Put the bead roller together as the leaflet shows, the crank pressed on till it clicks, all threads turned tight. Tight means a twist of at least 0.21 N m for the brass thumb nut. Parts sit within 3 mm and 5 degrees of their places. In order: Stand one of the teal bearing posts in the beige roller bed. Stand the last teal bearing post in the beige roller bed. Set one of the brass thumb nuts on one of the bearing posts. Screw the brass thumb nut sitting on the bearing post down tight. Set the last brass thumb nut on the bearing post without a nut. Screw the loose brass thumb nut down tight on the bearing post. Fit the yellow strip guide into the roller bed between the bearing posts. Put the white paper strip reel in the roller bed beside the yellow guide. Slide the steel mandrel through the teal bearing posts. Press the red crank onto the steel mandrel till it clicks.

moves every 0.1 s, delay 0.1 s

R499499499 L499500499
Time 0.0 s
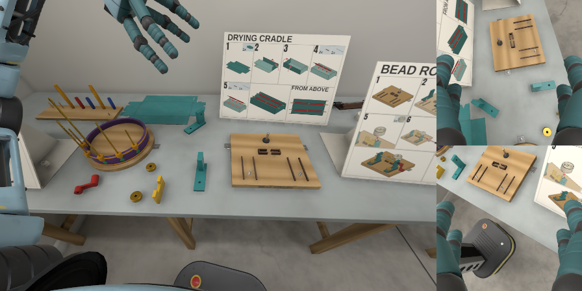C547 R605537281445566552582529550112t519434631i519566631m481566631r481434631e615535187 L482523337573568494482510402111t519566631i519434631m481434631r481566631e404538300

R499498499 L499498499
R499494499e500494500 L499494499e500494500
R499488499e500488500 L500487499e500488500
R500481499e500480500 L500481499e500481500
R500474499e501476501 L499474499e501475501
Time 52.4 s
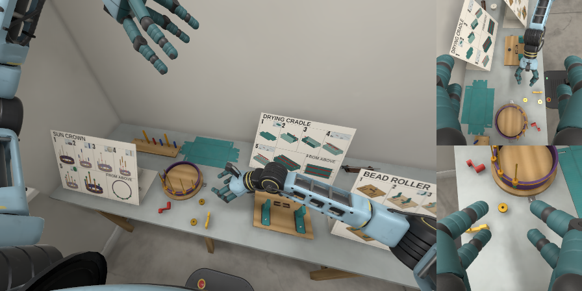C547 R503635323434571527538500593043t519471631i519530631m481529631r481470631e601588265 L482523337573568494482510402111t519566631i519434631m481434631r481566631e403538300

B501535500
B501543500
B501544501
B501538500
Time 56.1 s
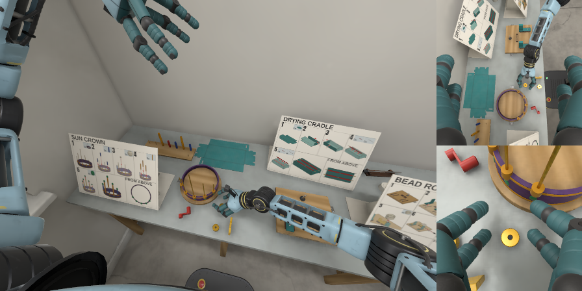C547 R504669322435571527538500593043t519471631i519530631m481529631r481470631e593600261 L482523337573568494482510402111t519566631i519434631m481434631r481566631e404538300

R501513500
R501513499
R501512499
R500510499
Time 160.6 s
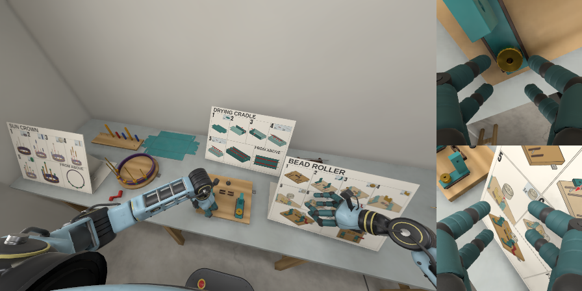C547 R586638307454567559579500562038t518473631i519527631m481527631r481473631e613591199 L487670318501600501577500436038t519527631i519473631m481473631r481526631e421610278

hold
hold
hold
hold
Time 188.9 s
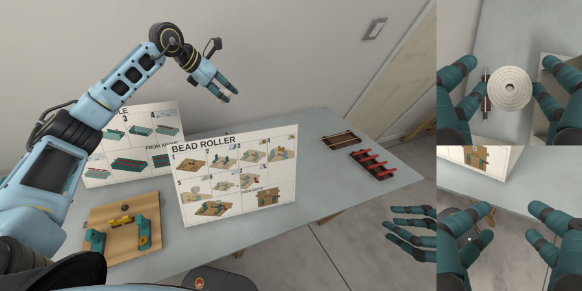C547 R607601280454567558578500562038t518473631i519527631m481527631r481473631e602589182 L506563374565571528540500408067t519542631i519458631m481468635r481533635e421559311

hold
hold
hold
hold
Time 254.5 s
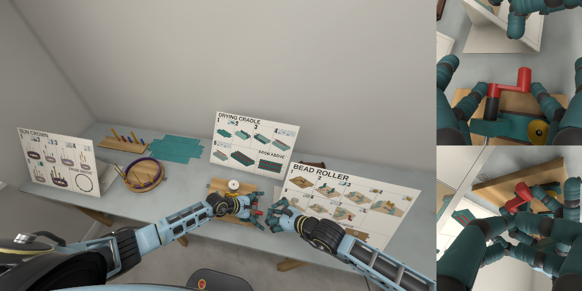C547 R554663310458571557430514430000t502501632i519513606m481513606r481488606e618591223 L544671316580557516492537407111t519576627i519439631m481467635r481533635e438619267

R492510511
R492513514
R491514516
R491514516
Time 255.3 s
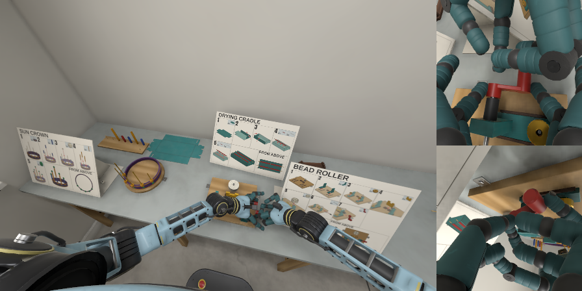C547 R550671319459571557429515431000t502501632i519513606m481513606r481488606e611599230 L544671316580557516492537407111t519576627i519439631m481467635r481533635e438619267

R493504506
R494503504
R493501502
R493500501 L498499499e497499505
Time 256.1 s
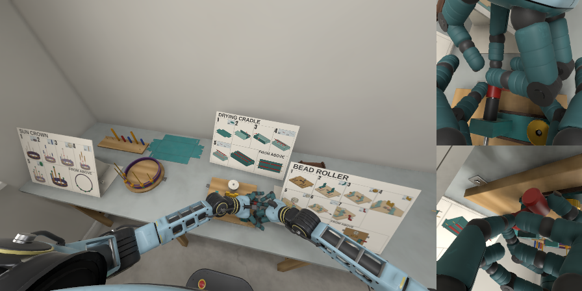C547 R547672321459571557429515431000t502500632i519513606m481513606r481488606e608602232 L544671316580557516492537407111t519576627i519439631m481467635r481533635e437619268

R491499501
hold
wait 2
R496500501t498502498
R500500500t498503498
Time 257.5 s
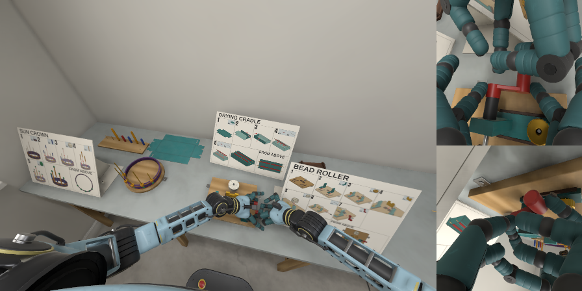C547 R551669317459571557429515431000t501501632i519513606m481513606r481488606e613597228 L544671316580557516492537407111t519576627i519439631m481467635r481532635e437618269

R507484482 L503499498
R507485483 L503499498
R504490487 L502499499
R502494493
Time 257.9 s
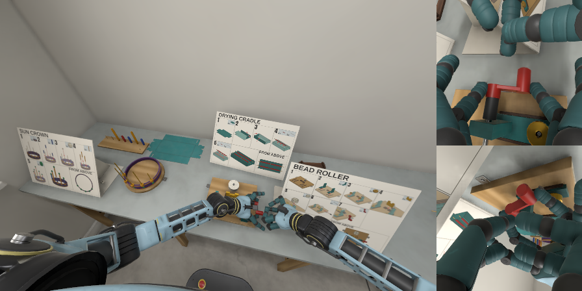C547 R553664312459571557429515431000t501500632i519513606m481513606r481488606e617593224 L545671316580557516492537407111t519576627i519439631m481467635r481532635e437618270

hold
hold
hold
hold
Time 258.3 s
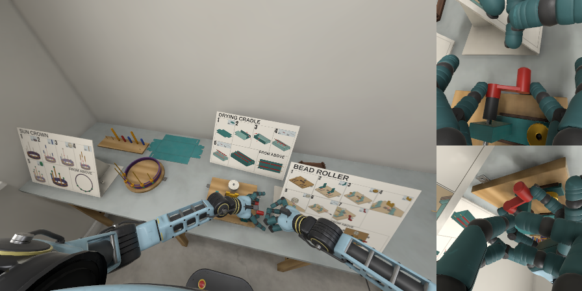C547 R554663311459571557429515431000t501500632i519513606m481513606r481488606e617592223 L546671316580557516492537407111t519576627i519439631m481467635r481532635e438618270

L498499499
L497499499
L496499500
L496499500
L496500500
L496500500
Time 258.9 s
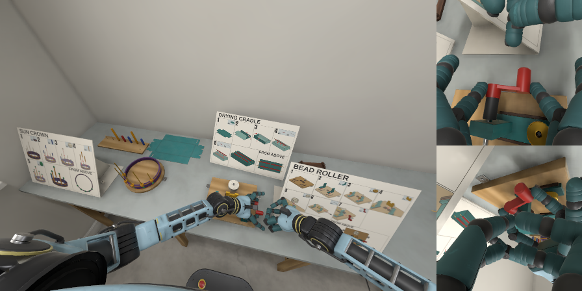C547 R554663311459571557429515431000t501500632i519513606m481513606r481488606e617592224 L545671316580557516492537407111t519576627i519439631m481467635r481532635e437618270

hold
hold
hold
R499498498 Li500495499m500507499r500493499
R500497497 L498499499i500498500m500502500r500498500
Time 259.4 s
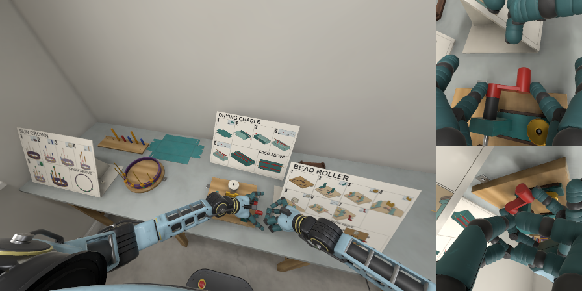C547 R554663311459571557429515431000t501500632i519513606m481513606r481488606e617592223 L544671316580557516492537407111t519576627i519439631m481467635r481532635e436618270

R502495495 Li500499500m500499500r500501500
R503492493 Li500499500m500497499r500503499
R504490491 Li500497500m500495499r500505499
R505488490 L499498499t500496502m500480496r500519496
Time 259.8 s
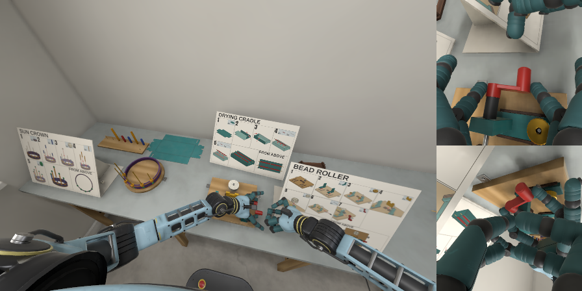C547 R555662310459571557429515431000t501500632i519513606m481513606r481488606e618590222 L544671316580557516492537407111t519576627i519437631m481465634r481534634e436618270

R506486488 L499498499t500493503m500473496r500526496
R507485488 L499496499t500493504m500474497r500527497
R507484486 L498492498t500494502i500502500m500485498r500517498
R507483486 L496486497i500503500r500508499
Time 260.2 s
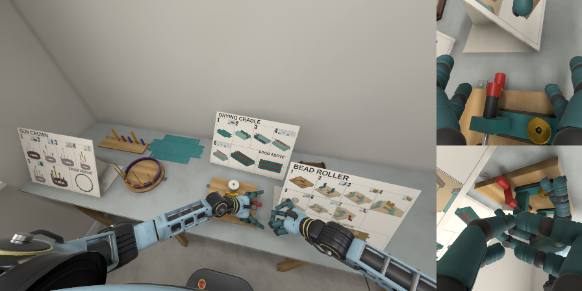C547 R557658307459571557429515431000t501500632i519513606m481513606r481488606e620586220 L544670316580557516492537407111t519570630i519434630m481443632r481556632e436618270

R507483486 L492475495t500495501i500503501m500499500
R507484486 L488464494t500496500
R507485487 L481453492
R506486488 L476447491r500499500
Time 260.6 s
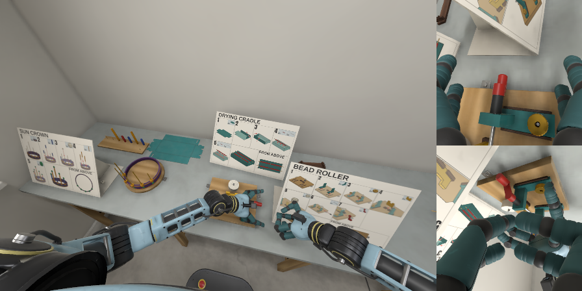C547 R560652302459571557429515431000t501500632i519513606m481513606r481488606e624577216 L541662315580558516492537407110t519564631i519437631m481436631r481564631e430617268

R505487489 L473448493
R504489491 L473454494e473492496
R503491493 L478465496
R502494495 L484476497
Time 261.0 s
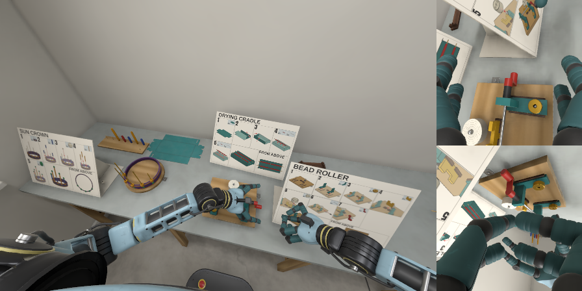C547 R562648299459571557429515431000t501500632i519513606m481513606r481488606e626571215 L533646313580558517493537407109t519563631i519437631m481436631r481563631e421615267

L491487498
hold
hold
hold
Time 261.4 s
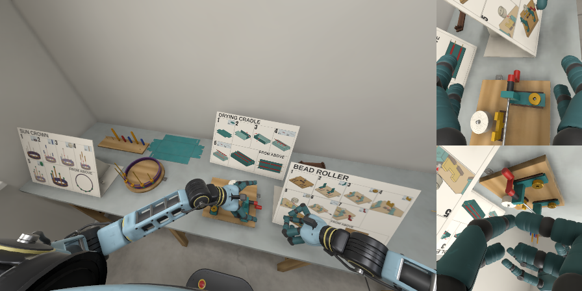C547 R562647298459571557429515431000t501500632i519513606m481513606r481488606e626570215 L530642312580557516492537407109t519563631i519437631m481436631r481563631e419614267

hold
hold
hold
hold
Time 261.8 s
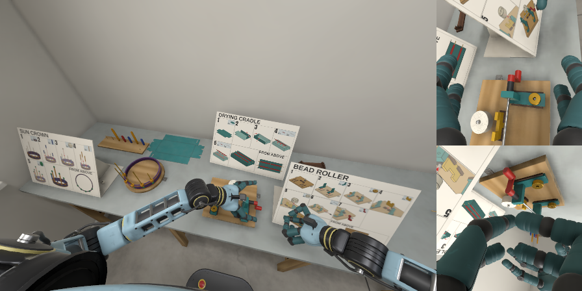C547 R562647298459571557429515431000t501500632i519513606m481513606r481488606e626570215 L530642312580557516492537407109t519563631i519437631m481436631r481563631e419614267

R499499499 L489496501499494504500t500493500i500505500m500506500r500493500
L478492504497486508500t500487500i500511500m500512500r500487500
L467489506495477513500t500488500m500512500
L461490508493470516500t500488500i500510499m500511500r500488500
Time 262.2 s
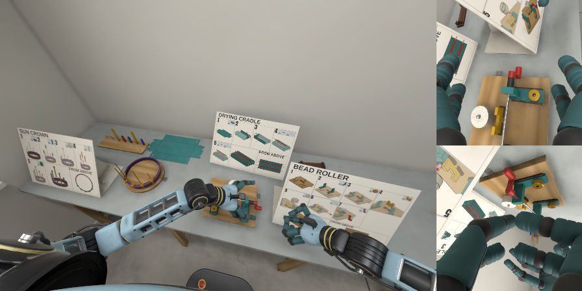C547 R562647298459571557429515431000t501500632i519513606m481513606r481488606e626570215 L526641313576562521498535406094t519554631i519443632m481444631r481555631e418615264

L462495506491467516500t500488500i500510499m500511500r500488500e506506487
L467502503489467516500t500488500i500511500m500512500r500488500e490487529
L470510500488466515500t500488500i500512500m500511500r500488500e483469562
L469518500486464515500t500488500i500512500m500511500r500488500e488466568
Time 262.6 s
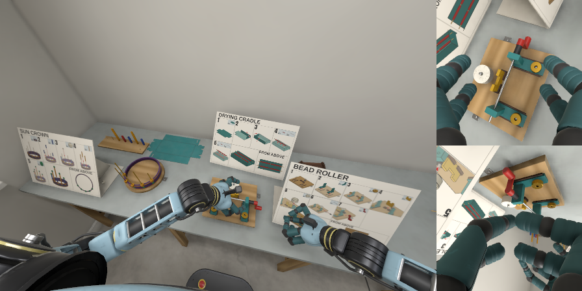C547 R562647298459571557429515431000t501500632i519513606m481513606r481488606e626570215 L516639315557575535521528406072t519542631i519453631m481454631r481543631e418615263

L469524499484462515500t500489500i500512500m500511500r500488500e503480545
L472527496482462514500t500495500i500512500m500512500r500494500e515492527
L476528493481463512500t500496500i500505500m500505500r500495500e519496521
L478529493480463511500i500505500m500505500r500496500e517494522
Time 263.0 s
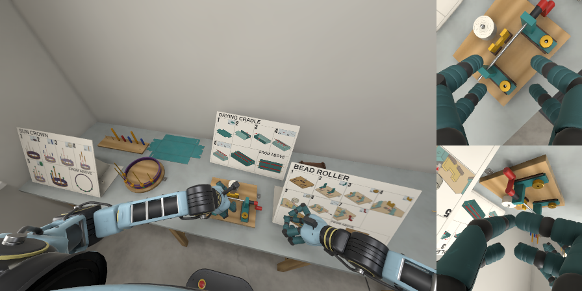C547 R562647298459571557429515431000t501500632i519513606m481513606r481488606e626570214 L506648314526589537557517420045t519529631i519468631m481468631r481531631e418607280

L479531495479463509500t500497499i500504499m500504499r500496499e515496517
L479533498479463507500t500492498i500512497m500513497r500488497
L481536502479464504500t500497499i500505499m500505499r500495499
L484540506479465502500t500501501i500500501m500500501r500501501
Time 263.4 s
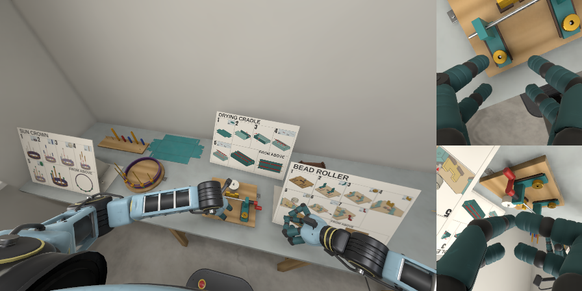C547 R562647298459571557429515431000t501500632i519513606m481513606r481488606e626570215 L499658312504598521584508447032t519524630i519475630m481476630r481524630e422607284

L488539507482470500500m500496501
L493536505487478499500t500503501i500497501m500496501
L496526503492486499500
L498515501r500501500
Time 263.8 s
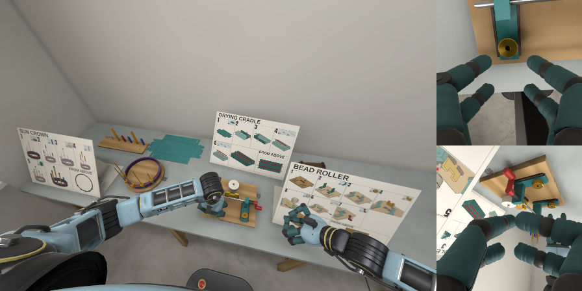C547 R562647298459571557429515431000t501500632i519513606m481513606r481488606e626570215 L495671314500600502597501475037t519527631i519473631m481474631r481527631e426609282

hold
L499502499
hold
hold
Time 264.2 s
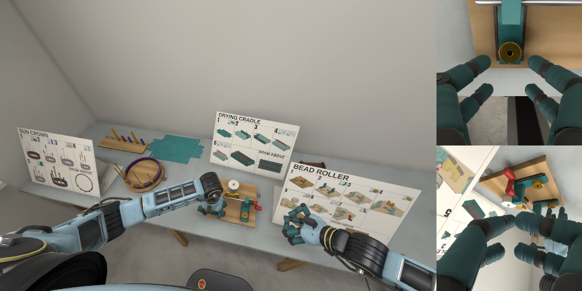C547 R562647298459571557429515431000t501500632i519513606m481513606r481488606e626570215 L495674314500600500598500479037t519527631i519473631m481473631r481527631e426610282

L499505499t500499500i500502500m500502500r500498500
L500510499t500495499i500507498m500507498r500493498
L500515499t500499500i500501500m500501500r500499500
L499516499t500496499i500506499m500506499r500493499
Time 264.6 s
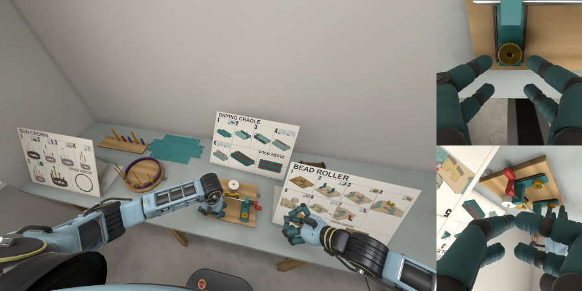C547 R562647298459571557429515431000t501500632i519513606m481513606r481488606e626570215 L495676314500600500598500479031t519524631i519477630m481477630r481523630e427610282

L499514499t500501501i500498501m500498501r500502501
L499511499
hold
Lt500501500
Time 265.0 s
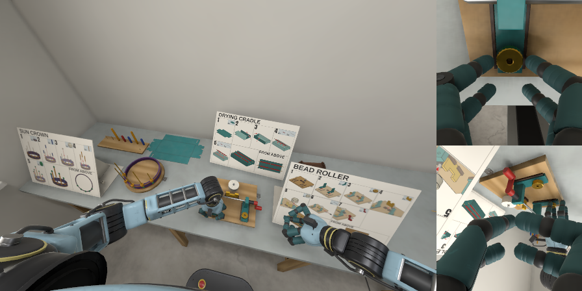C547 R562647298459571557429515431000t501500632i519513606m481513606r481488606e626570215 L495680314500600500598500479032t519525631i519476631m481476631r481524631e427611281

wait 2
Lt500494500i500505500m500505500r500494500
Lt500495500
Lt500494500i500505500m500505500
Lt500494500i500505500m500505500r500494500
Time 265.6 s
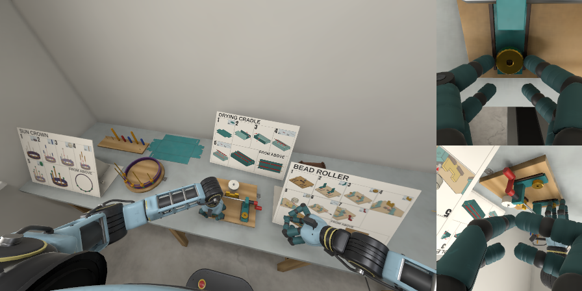C547 R562647298459571557429515431000t501500632i519513606m481513606r481488606e626570215 L495680314500600500598500479026t519521631i519479631m481479631r481521631e427611281

Lt500499500i500501500m500505500r500494500
Lm500505500
Lm500505500r500494500
Lm500505500r500494500
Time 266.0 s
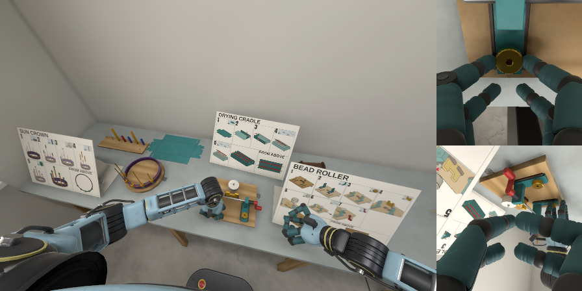C547 R562647298459571557429515431000t501500632i519513606m481513606r481488606e626570215 L495680314500600500598500479025t519521632i519479632m481484631r481515631e427611281

Lm500505500r500494500
Lm500505500r500494500
Lm500505500r500494500
Lm500505500r500495500
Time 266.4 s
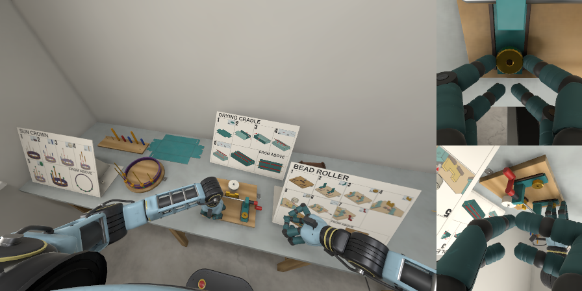C547 R562647298459571557429515431000t501500632i519513606m481513606r481488606e626570215 L495680314500600500598500479025t519521632i519479632m481489631r481508631e427611281

Lm500505500
Lt500495498i500507498m500505498r500494497
Lt500488495i500518493m500515492r500484491
Lt500485495i500521492m500518490r500481489
hold
Lt500487496
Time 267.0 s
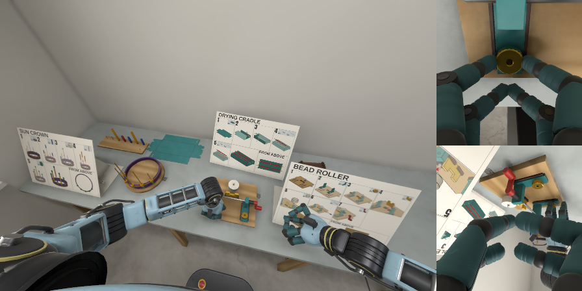C547 R562647298459571557429515431000t501500632i519513606m481513606r481488606e626570215 L495681314500600500598500479021t519519631i519481631m481494630r481504630e427611281

Lt500486495i500521491m500519489r500481489
hold
Lt500485494i500523490m500520488r500479487
Lt500482492i500527487m500524485r500475484
L499499500500501500500t500478490i500532483m500528480r500471479
L498499501500507500500t500476489i500536480m500531477r500468476
L497499501500513500500t500474487i500539476m500534473r500465472
L496499502500519499500m500534474
L496499502500523499500
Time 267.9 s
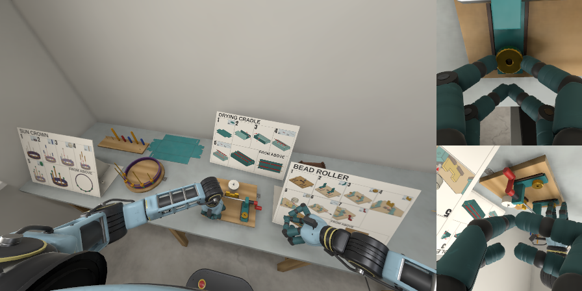C547 R562647298459571557429515431000t501500632i519513606m481513606r481488606e626570215 L495681314500600500596500471020t519518630i519481631m481494630r481504630e427610283

L496499502500524500500
L496499502501522500500
L496499500500516500500
hold
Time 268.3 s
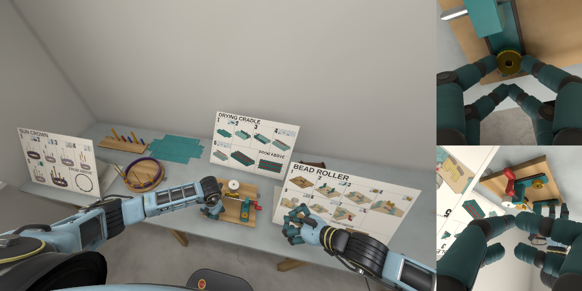C547 R562647298459571557429515431000t501500632i519513606m481513606r481488606e626570215 L494681315500600500586500449019t519518630i519482631m481494630r481504630e425608284

L498499499
hold
hold
L498499500500509500500
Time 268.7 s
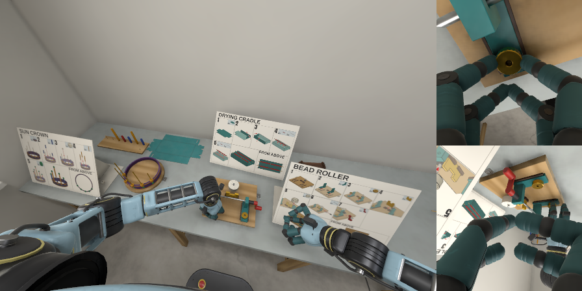C547 R562647298459571557429515431000t501500632i519513606m481513606r481488606e626570215 L494681315500600500583500445019t519518630i519482631m481494630r481504630e425608285

L496499501500516500500e498498502
L496499502500522499500
L496499502500523499500
L496499502501518500500
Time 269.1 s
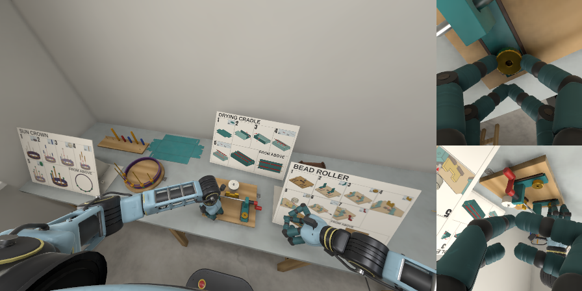C547 R562647298459571557429515431000t501500632i519513606m481513606r481488606e626570215 L493681315500600500571500430020t520518630i519482631m481494630r481504630e425607286

L497499501501511500500
hold
hold
hold
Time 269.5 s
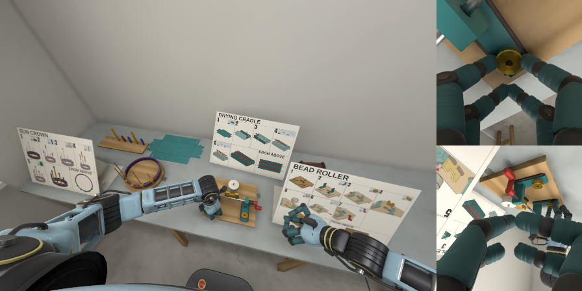C547 R562647298459571557429515431000t501500632i519513606m481513606r481488606e626570215 L492680316500600500565500424020t521518630i519481631m481494630r481504630e424606286

Lt499480492i501531484m500527482r500472481
Lt499493498i500511496m500510495r500490495
Lt500501500i500499500m500499500r500501500
Lt500503500i500497500m500497500r500503500
L499500499t500504500i500495500m500495500r500505500
Lt499512500i500487500m500481500r500521500
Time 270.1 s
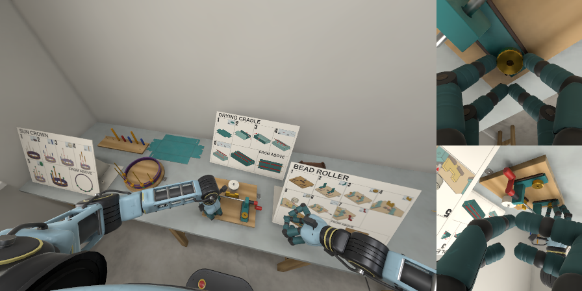C547 R562647298459571557429515431000t501500632i519513606m481513606r481488606e626570215 L492680316500600500565500424027t521522631i519479631m481491630r481507631e424606286

Lt498514500i500489500
Lt498507500i500495500m500485500r500517500
Lt499498500i500501500m500492500r500509500
hold
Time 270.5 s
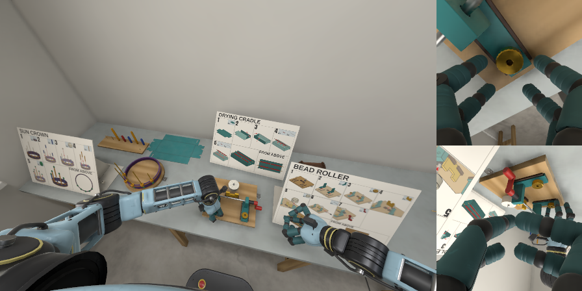C547 R562647298459571557429515431000t501500632i519513606m481513606r481488606e626570215 L492680316500600500564500423047t519533631i519470631m481475631r481525631e424606286

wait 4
L499499499
L499498499
L499496499
L499490498
